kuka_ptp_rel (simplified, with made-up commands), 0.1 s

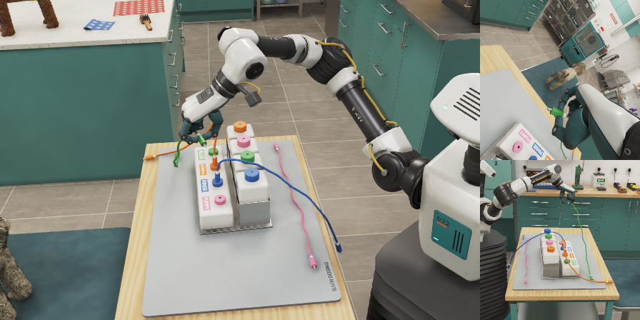R joints 28 125 88 -76 71 -166, 434 -492 1152, 0 -19 -98, 95 -32 6, 2, tips 18 34 106, 21 57 108, 7 45 62, -10 43 55, -22 42 50. Torso joints 186. Base. Camera 931 318 1741, -50 -66 -57, -78 62 -3

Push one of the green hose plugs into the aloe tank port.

PTP_REL {A1 0.46, A2 -0.03, A3 0.30, A4 -0.14, A5 0.27, A6 0.16}
GRIP(0.0)
SET_base({forward -13.3, left 8.7, turn_left -0.30})
